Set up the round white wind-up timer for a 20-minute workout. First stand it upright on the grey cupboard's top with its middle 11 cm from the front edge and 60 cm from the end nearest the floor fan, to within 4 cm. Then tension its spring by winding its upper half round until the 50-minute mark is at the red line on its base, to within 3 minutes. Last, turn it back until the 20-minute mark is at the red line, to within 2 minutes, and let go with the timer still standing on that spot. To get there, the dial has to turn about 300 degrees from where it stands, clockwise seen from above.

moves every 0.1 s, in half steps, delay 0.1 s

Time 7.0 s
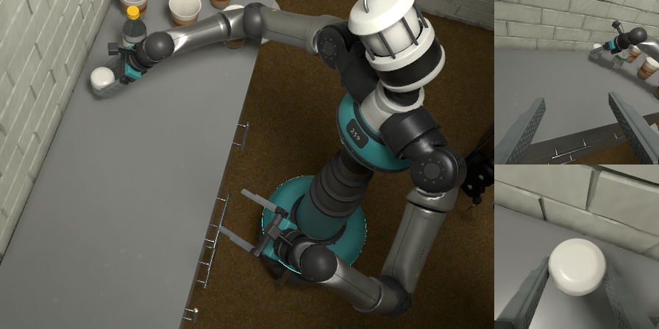C565 R449878465435576497495500600061e548838498 L531819360434547559547465581080e621837320

R577500438500476500500 L491546543495498508500
R581500433500474500500 L487562557494498510500
R583500432500474500500 L485572565493498511500
R583500432500474500500 L484574568493498511500
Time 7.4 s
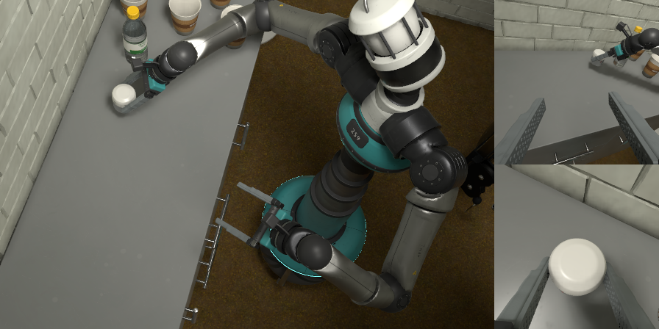C565 R465877452437576486477500597061e555839504 L529829368431546557548470582080e623844324

R583502432499474498500 L485576569494498513500
R583502432499474498500 L485576569494498513500
R583500432500474500500 L484574568494498513500
R582502435500474500500 L484574568493498511500
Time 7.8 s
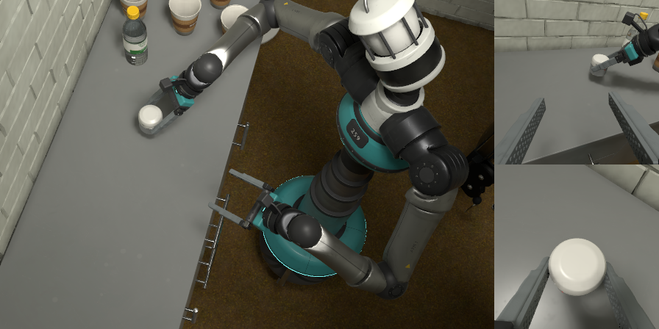C565 R484878438441576474459500591061e560840507 L526846383426542553549479585080e626855335

R575510439500476500500 L484576568493498511500
R566522447500478500500 L484576568493496511500
R544536464500486500500 L484576568491496512500
R525542483499492498500 L484576568491498512500
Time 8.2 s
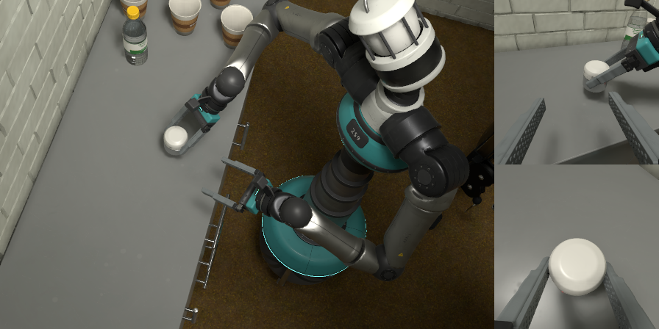C565 R500880425446576464443499582061e563843506 L522862398422538550549488586080e629864348

R510536494 L485574565493498511500
R502522499 L487568559494498510500
R500512500 L491552547496498509500
R498510501502500499519 L492534530497498507500
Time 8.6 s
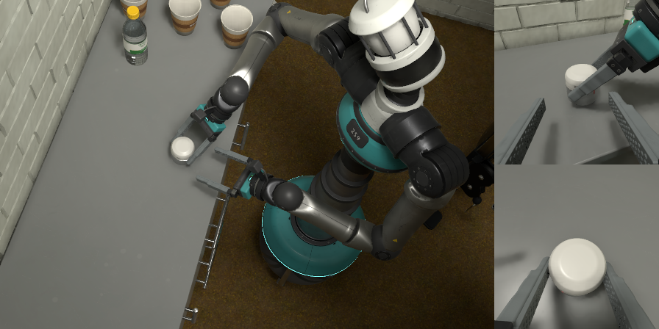C565 R503887422448576461441500580061e566846505 L519879412418534546548497587080e631869362

L497516514
R498506501 L498504504
hold
hold
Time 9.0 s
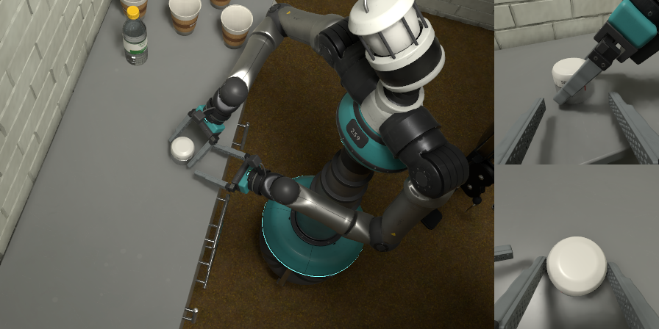C565 R503888422448577462440500580080e566846505 L518883417417532545548500588080e631870367

hold
hold
hold
R502498499507490496500
R502494499514476489500
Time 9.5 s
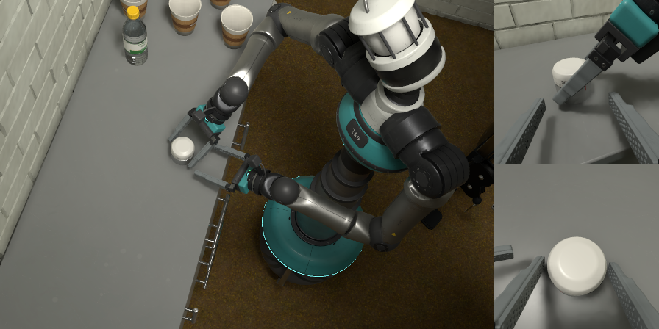C565 R503888422449577462440500580080e566846505 L518883417417532545548500588080e631870366

R501488497524460481500
R503486501530450475500
R504484502532444476500
R505484501532438479500
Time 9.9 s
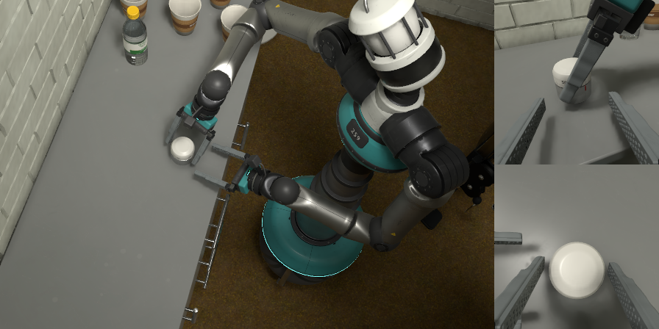C565 R504885422472590465418496557080e553838504 L517883416417532545548500588080e631870366

R507486500534430487500
R505490501534422494500
R504492502533420497500
R502492503532418499500
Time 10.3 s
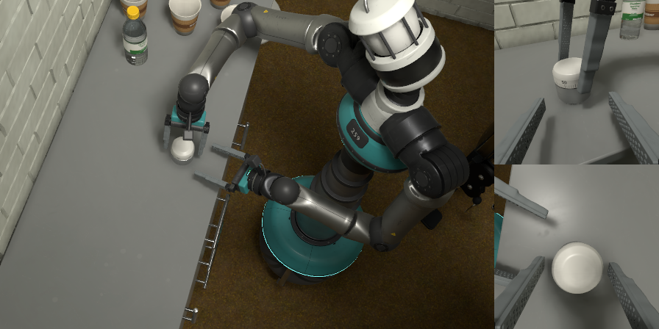C565 R505883422495598481400496504080e541834494 L518883416417532545548500588080e631870366

R499494503529414501500
R499494503523410503500
R500496500513404502500
R500498500505400501500 L498502501
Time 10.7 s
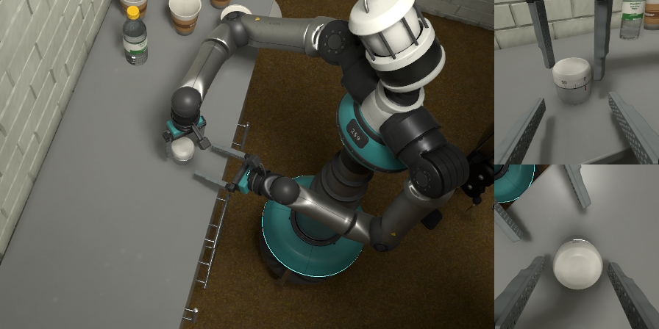C565 R505881423500600499419499441080e534832485 L517883416417532545548500588080e631870367

R500500500502398499500e497492502 L490504503
R500500500500398500500 L477508509
R498500501500398500500 L464512514
R498500501500398500500 L455516518
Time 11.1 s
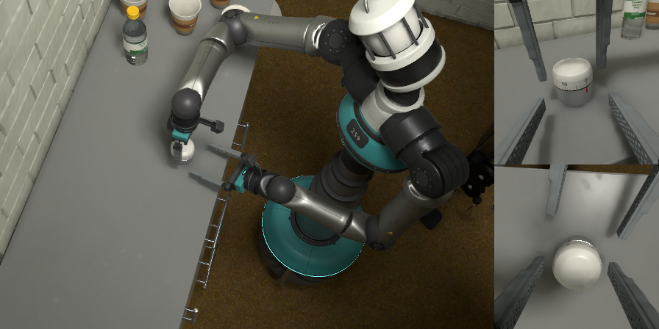C565 R505881423499600500482500402080e533829484 L514885418417532545548500588080e629870367

R500500500500398500500 L452516522
R500500500500402500500 L457516521
R500500500502420499500 L470512516
R500500500502442499460 L480508510500500500460
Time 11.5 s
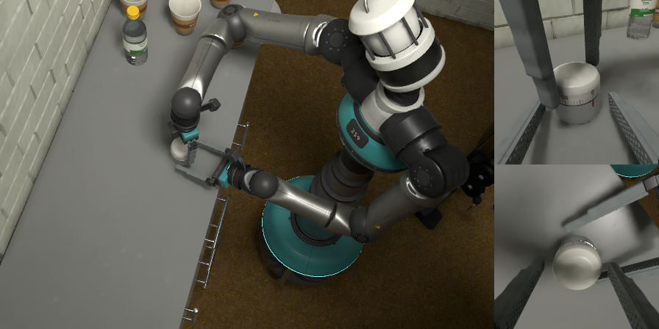C565 R505881423500600500553500415080e532826486 L504888422417532545548500588080e619868371

R502502499500468500460 L490504506499500498460
R500502500500490500460 L495502503500500500460
R500502500500500500460 L498500501500500500460
R499502498500500500460 L500502500500500500460
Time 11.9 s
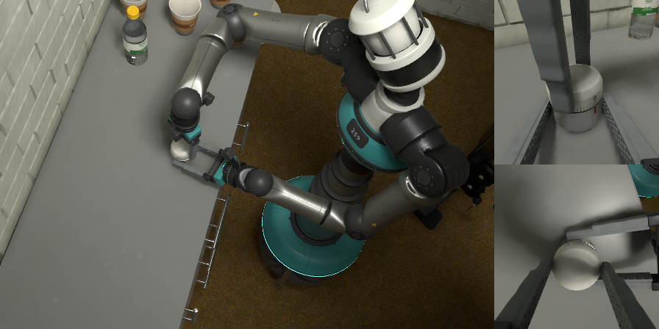C565 R505881423500600500569500427061e531825485 L502889423417532546548500588062e616868373

R499502498500500500490 L500502500500500500490
R500502500500500500490 L500502500500500500490
R500502500500500500490 L500502500499500498490
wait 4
R500502500500524500500
R500502500500550500500
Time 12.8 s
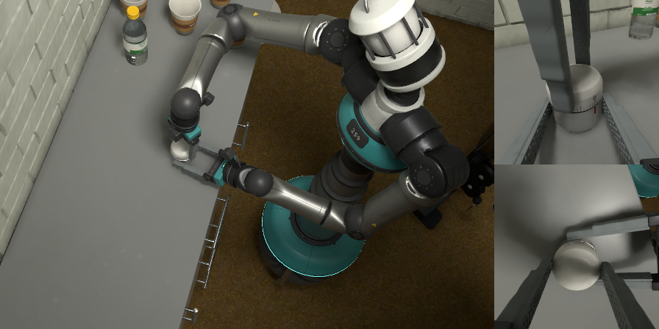C565 R505881423500600500569500428060e531825485 L502889423417532545548500588061e616868373

R500502500498576501500
R500502500498596501500
R500502500500608500500e506518494
R500502500500610500500
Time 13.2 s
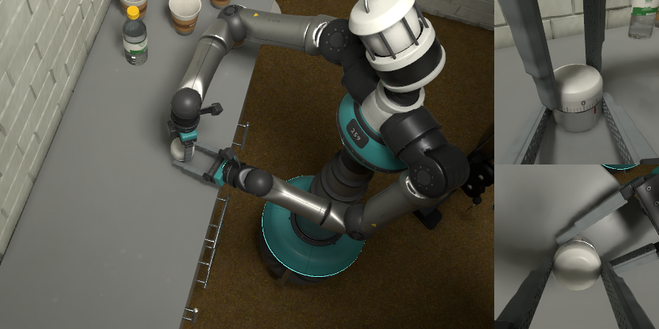C565 R505881423499600500524500403060e532827485 L502889423417532546548500588061e616868372

R498502501498610501500
R499502503498610501500
R499502503498608501500
R499502503500608500500e509520495
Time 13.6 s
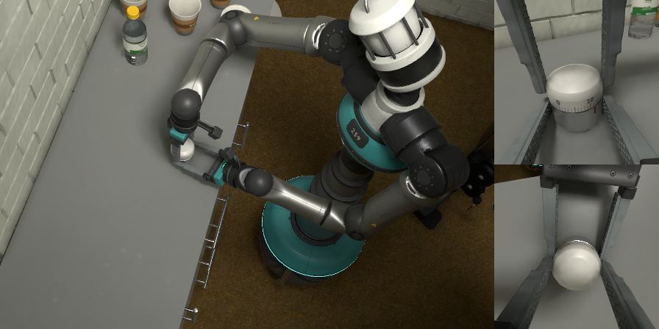C565 R505881423500600500446500416060e533830484 L502889423417533546548500588061e616867372

R499502503500608500500e505512497
R499502503498608501500
R499502503499610503500
R501502502501610502500e500496504
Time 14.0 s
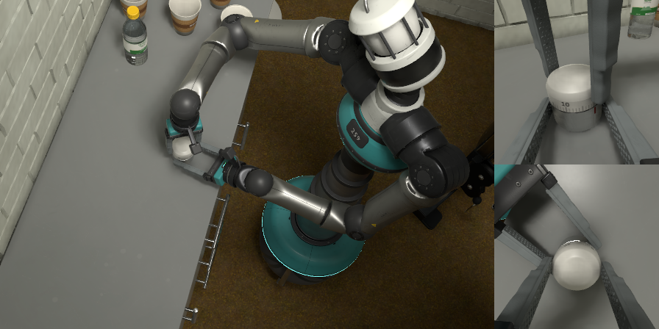C565 R505881423500600500402500481060e534833483 L502889424417532546548500587061e616867372

R501502502501608502500
R501502502500608500500e502502503
R502502503501608502500e500498504
R502502503501608502500
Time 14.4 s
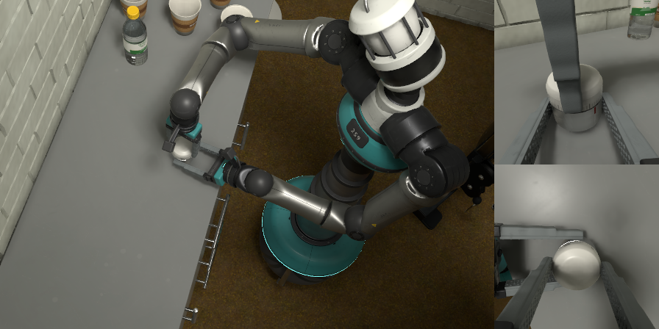C565 R505881423500600500418500558060e534833483 L503889424417532546549500587061e616867372

R502502503500608500500e501500502
R503502501500608500500e498498501
R503502501502610499500
R503502501502608499500e499500498
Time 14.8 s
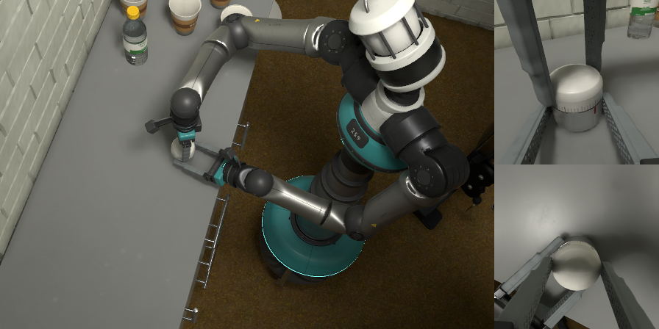C565 R504881423499600499485501599060e534832484 L503889424417533546549500587061e616868372

R503502501500608500500
R503502501500608500500e500498500
R502502499499608498500e497496499
R503502498499604498500
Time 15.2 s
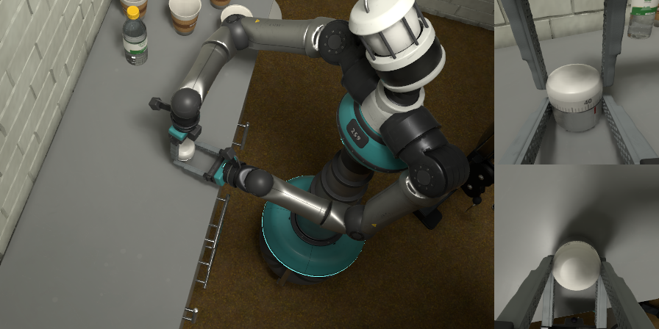C565 R505881423499600500561501579060e534833483 L503889423417533546548500587061e616867372

R502502499499586498500
R502502499500562500500
R502502499500534500500
hold
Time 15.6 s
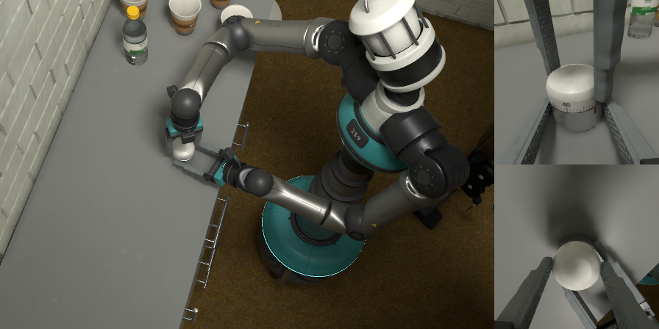C565 R505881423499600500596500527060e535834483 L503889423417533546548500588061e616868372

hold
R501502497500478500500
R501502497500454500500
R502502499499424498500
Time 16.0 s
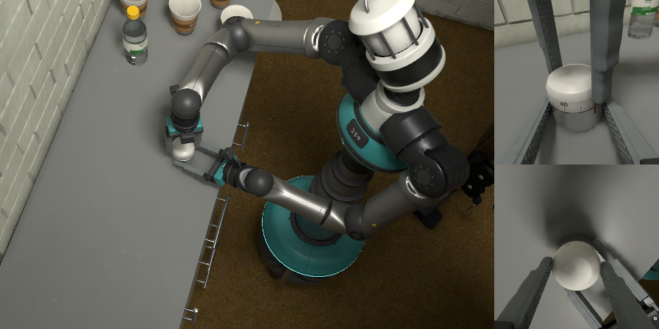C565 R505881423499600501596501528060e534834483 L503889423417533545548500588061e616868373

R502502499499402498500
R502502499502394499500
R502502499502392499500
R503502501502390499500
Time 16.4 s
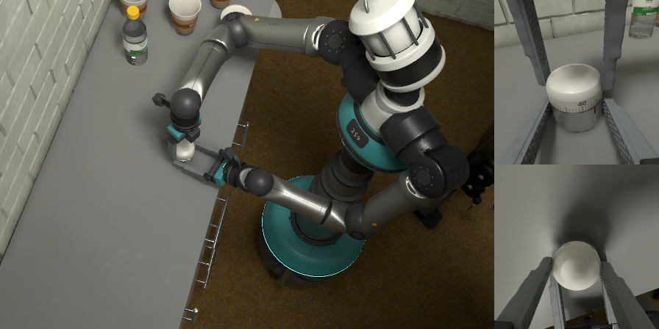C565 R504881423499600500561500579060e533831484 L503889423417533545548500588061e616868373

R503502501502390499500
R503502501502390499500
R504502502502390499500
R504502502503392498500
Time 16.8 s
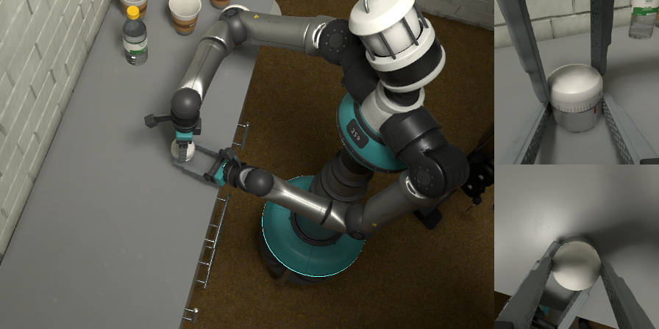C565 R504881423499600499486500599060e532828485 L503889423417533545548500588061e616868373

R504502502503392498500
R502502503503390501500
R502502503503390501500
R500502504503390501500
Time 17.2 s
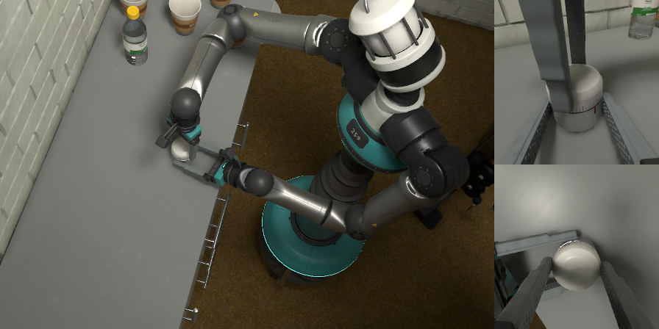C565 R505881423500600499420500560060e532825486 L503889423417532545548500588061e616868373

R500502504503394501500
R500502504503414501500
R500502504503438501500 L497502499500500500500
R499502505503464501500
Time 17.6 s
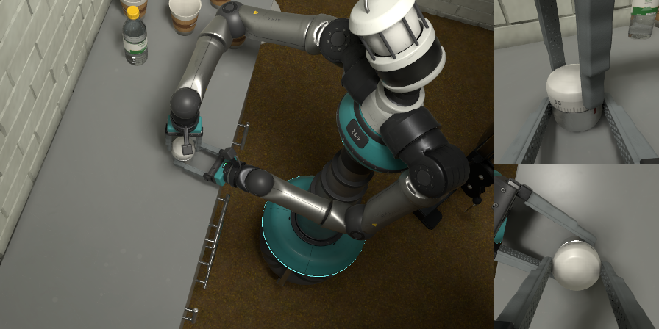C565 R505881423500600499400500491060e531824486 L503889423417532545548500588061e616868373

hold
hold
R498502504501498502519 L497502499500500500519
hold
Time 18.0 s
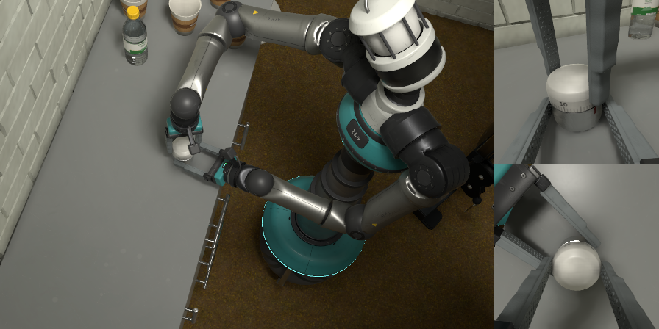C565 R505881423500600500403500477060e531823486 L503889423417532545548500588061e616868373

hold
hold
hold
hold
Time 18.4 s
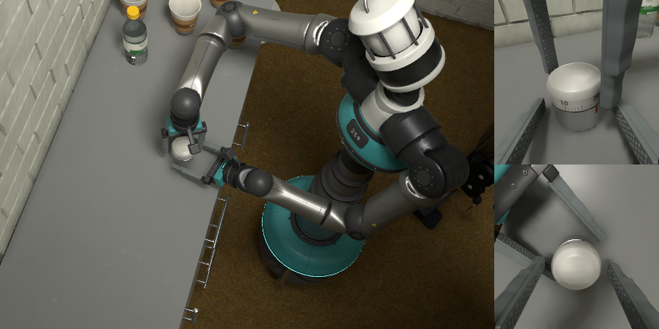C565 R505882423500600500403500476079e531823486 L502889423417533545548500588080e616868373

R500494500 L502498499
R500476500 L515492491
R498454501497500502500 L534486482
R487430501488500507500 L553474471498500497500
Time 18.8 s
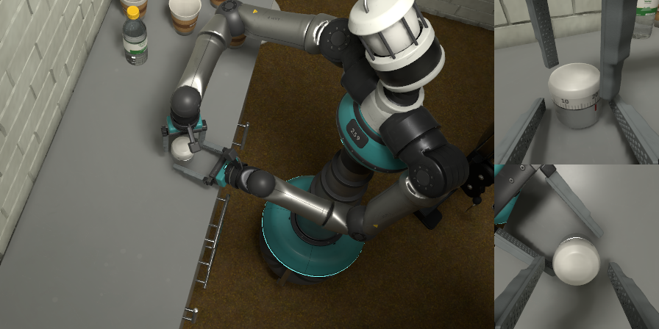C565 R505878423499600500403499476079e530822486 L505888422417532545548500588080e617868372

R474420506477498512500 L569462463497500495500
R465424507470498516500 L571450462494500490500
R465436507469500518500 L562444468491500485500e532498472
R469452507474500515500 L545452473492500486500e511496475
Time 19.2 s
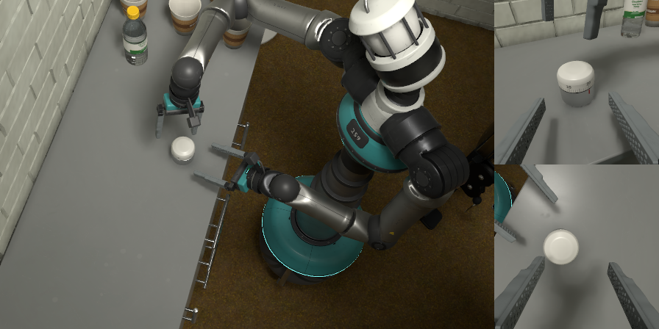C565 R499862424490598482404486477079e533816494 L519879415419539544548500588080e629870367

R477466504481500511500 L531466482494500490500
R489484502489500504500 L515482491
R497494502
hold
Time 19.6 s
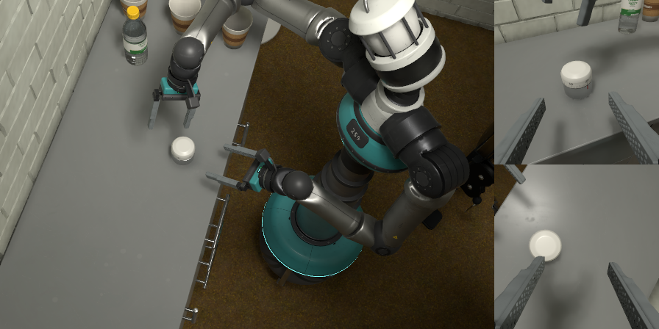C565 R495856425484594470405477479079e537811502 L525872411422546542548501588080e631870364

hold
hold
hold
hold
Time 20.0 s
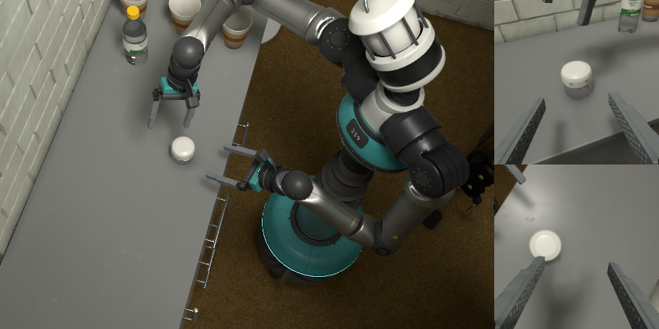C565 R495856425484594470405477479079e537811502 L525872411422545542548500588080e631870364

hold
hold
hold
hold
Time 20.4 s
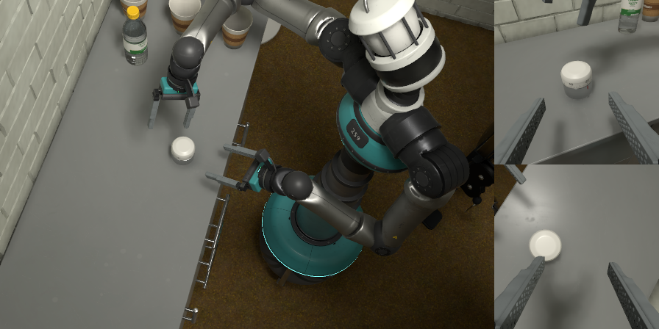C565 R495856425484594470405477479079e537811502 L525872411422545542548501588080e631870364

hold
hold
hold
hold
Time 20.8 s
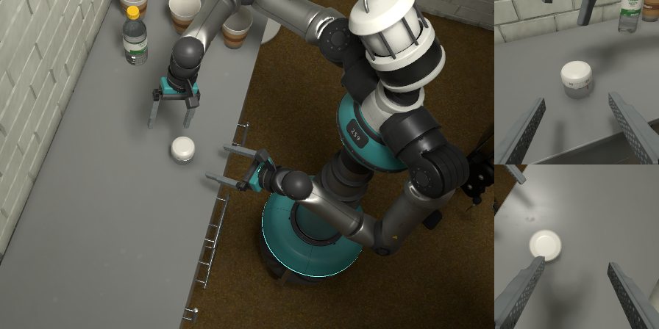C565 R495856425484594470405477479079e537811502 L525872411422545542548500588080e631870364

hold
hold
hold
hold
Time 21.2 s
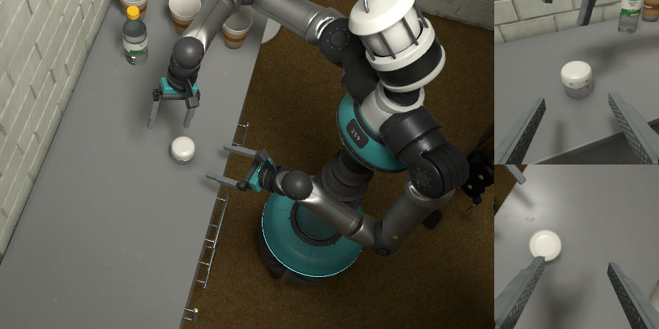C565 R495856425484594470405477479079e537811502 L525872411422545542548500588080e631870364

done
